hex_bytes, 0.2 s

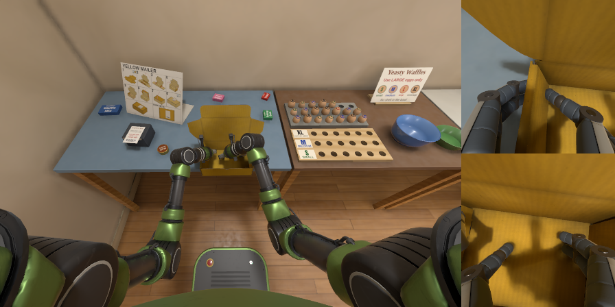R 6 733 498, -5 91 42, 97 -6 23, 74, tips 0 -48 145, 12 41 146, -12 45 146. L -134 722 522, -8 74 66, 100 5 6, 18, tips 0 18 142, 12 -17 145, -12 -17 145. Base. Camera 1575, 0 82 57, 100 0 0

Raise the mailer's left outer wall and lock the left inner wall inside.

7FF7FC7FC8008008009B780082C7FC8008078018007FF7FF7FF7F98007ED7F9806F938007EA801800800800800800800800800800
